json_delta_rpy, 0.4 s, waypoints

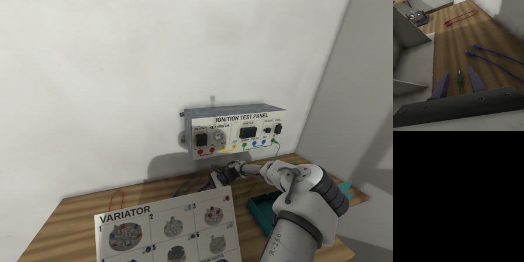R 728 -61 72, -13 81 -57, 99 14 -3, 43. Base. Camera 262 -6 630, 91 -6 -41, -7 -100 0

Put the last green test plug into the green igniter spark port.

{"arm": {"position": {"x": -4.1, "y": 6.7, "z": -19.7}, "rotation": {"roll": 0.1, "pitch": -2.1, "yaw": 4.0}}, "base": {"forward": 0.1, "left": -0.1, "turn_left": 0.0}}
